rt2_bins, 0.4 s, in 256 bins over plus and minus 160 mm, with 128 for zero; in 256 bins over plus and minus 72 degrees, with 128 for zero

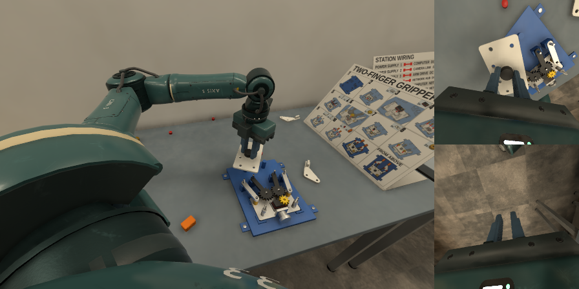R 329 -350 170, 0 -1 -100, 48 88 -1, 18. L 434 283 117, 0 0 -100, -3 -100 0, 26. Base. Head 46 40. Camera 88 62 483, 53 55 -64, 72 -69 0

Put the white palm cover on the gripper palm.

0 128 128 128 128 128 128 214 115 62 127 128 128 64 221 128 128 128 128 128
